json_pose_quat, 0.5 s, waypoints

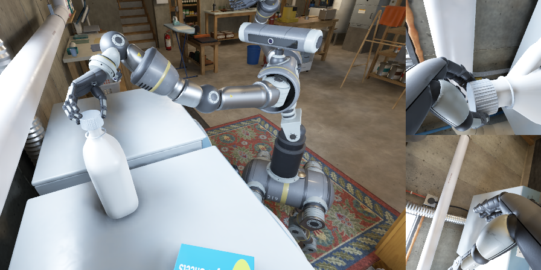R 393 -113 504, 31 95 3, 88 -27 -40, 81, tips 13 -10 103, 18 89 104, 3 90 105, -11 90 102, -24 88 86. L 531 757 303, -51 51 -69, -67 -74 -5, 42, tips 11 -14 104, 18 -69 105, 4 -68 106, -10 -61 102, -23 -62 92. Camera 108 1087 563, 31 -76 -57, -93 -36 -2
{"right": {"position": [0.393, -0.113, 0.504], "rotation": [0.531, -0.634, -0.286, -0.484], "gripper": 0.081, "thumb": [0.013, -0.010, 0.103], "index": [0.018, 0.089, 0.104], "middle": [0.003, 0.090, 0.105], "ring": [-0.011, 0.090, 0.102], "little": [-0.024, 0.088, 0.086]}, "left": {"position": [0.531, 0.757, 0.303], "rotation": [0.162, -0.860, 0.323, 0.360], "gripper": 0.042, "thumb": [0.011, -0.014, 0.104], "index": [0.018, -0.069, 0.105], "middle": [0.004, -0.068, 0.106], "ring": [-0.010, -0.061, 0.102], "little": [-0.023, -0.062, 0.092]}}

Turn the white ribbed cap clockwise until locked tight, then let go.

{"left": {"position": [0.532, 0.756, 0.291], "rotation": [0.159, -0.863, 0.316, 0.361], "gripper": 0.027, "thumb": [0.015, -0.046, 0.094], "index": [0.017, -0.048, 0.102], "middle": [0.004, -0.055, 0.103]}}
